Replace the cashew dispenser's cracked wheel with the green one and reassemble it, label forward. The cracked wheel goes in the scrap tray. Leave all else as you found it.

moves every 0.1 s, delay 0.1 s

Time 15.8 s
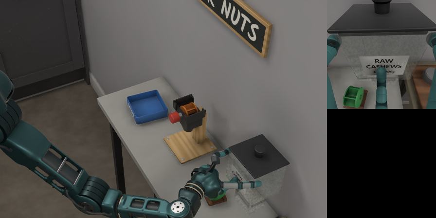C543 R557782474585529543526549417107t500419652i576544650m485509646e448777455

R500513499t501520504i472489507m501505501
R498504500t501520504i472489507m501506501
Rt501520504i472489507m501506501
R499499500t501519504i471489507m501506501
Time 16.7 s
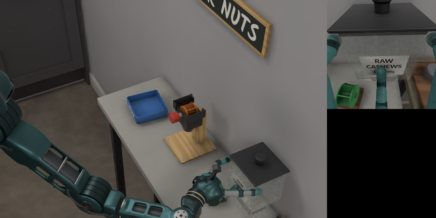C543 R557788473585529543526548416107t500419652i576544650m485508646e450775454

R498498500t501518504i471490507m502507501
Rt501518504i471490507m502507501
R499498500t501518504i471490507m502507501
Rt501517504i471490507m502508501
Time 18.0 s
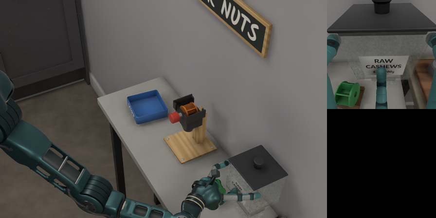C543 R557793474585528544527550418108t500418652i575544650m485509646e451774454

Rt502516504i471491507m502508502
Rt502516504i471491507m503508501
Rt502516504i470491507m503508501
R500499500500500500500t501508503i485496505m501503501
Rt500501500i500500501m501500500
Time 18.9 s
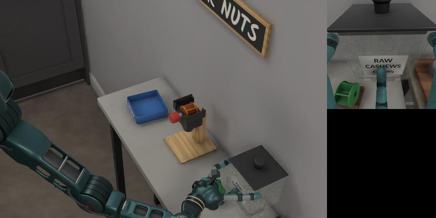C543 R557793474585528544527550418112t500415651i578545649m484509646e451774454

Ri508505493m484509504
Rt500497500i514508490m474515505
Rt500493497i514508490m466520505
Rt500490493m464521503
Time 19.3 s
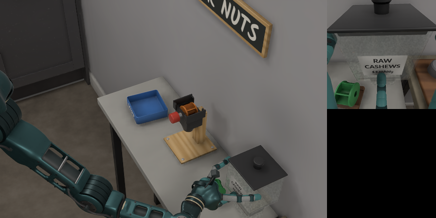C543 R557793474585527544527550418137t500411650i588551642m464521651e451774454

Rt500484487i505503497m465520498
Rt500487489m468518490
Rt500494495m477513488
Rt500502501
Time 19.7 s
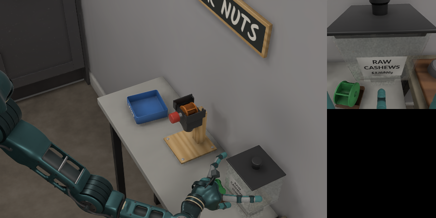C543 R557793474585527544527550418148t500395638i595555637m422545648e451774454

Rt500505504
hold
hold
hold
hold
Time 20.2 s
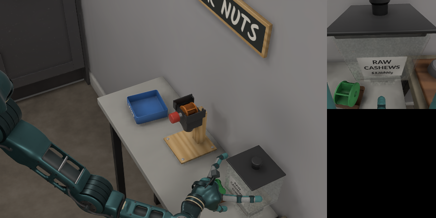C543 R557793474585527544527550418148t500399642i595555637m413550642e451774454

hold
R500501500
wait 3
R493496495499499501500t500505504i494497503m504497504
R485491491497499503500t500511508i489494508m509495508
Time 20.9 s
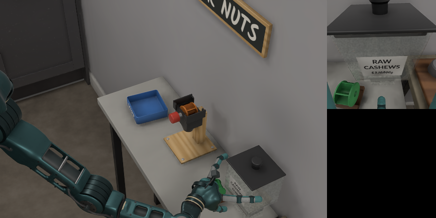C543 R557793474585527544527550418148t500399642i595555637m413550642e451774453

R473488488494499503500t500511508i489494508m510494508
R463486491492499502500t500510506i491495507m512493507
R456490502491497500500t500509503i491495506m512493504
R454493516489495497500t500507502i489494507m510494503
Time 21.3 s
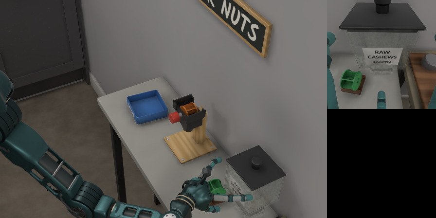C543 R547789470584534543526545414148t500411650i584548645m423545650e442782453

R457496528487494494500t500505501i489494505m508495501
R462496535486493493500t500503500i490494503m510494500
R467495539486493493500t500504500i492495501m511494500
R470495542486493494500t500505500i490494501m510494500
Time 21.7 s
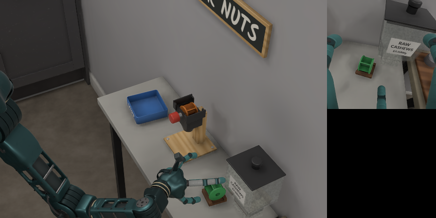C543 R529787479583537543535527410141t500419652i571541652m436537652e428792460

R472496543486492494500t500509500i489494500m511494500
R472496543485492493500t500510500i489494500m511494500
R472495543485492493500t500509500i490494500m511494500
R472495543485493494500t500508500i489494500m511494500
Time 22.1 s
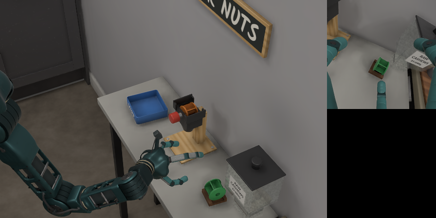C543 R517786497582538543545504411114t500429653i558534652m449529652e421796467

R472496543486493494500t500508500i489494500m511494500
R472496543486493494500t500509500i490494500m510494500
R475496545486492494500t500510500i489494500m510494500
R480496547485493493500t500510500i490494500m504498500
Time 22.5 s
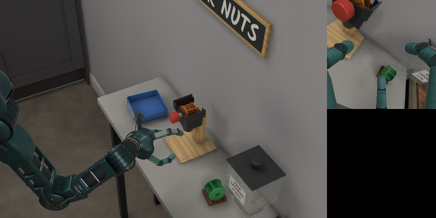C543 R505784515581540543553481417087t500440653i546526652m462522652e416798474

R488496547486493494500t500509500i490494500m504498500
R494496545488494495500t500511500i496498500
R498497536491495496500t500512500i496498500
R500498526494496497500t500508500i499500500
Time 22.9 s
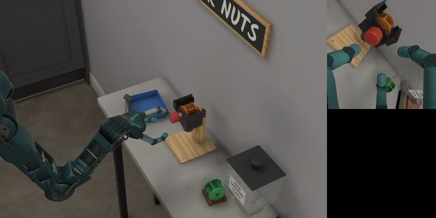C543 R499782535581542542558460429066t500453653i535520652m468519652e418797483

R501499513497498499500t500503499i491495498m507496498
Rt500502500i498499500m501500500
R500500500t500505499i496498499m504498499
Rt500512498i490494497m510494497
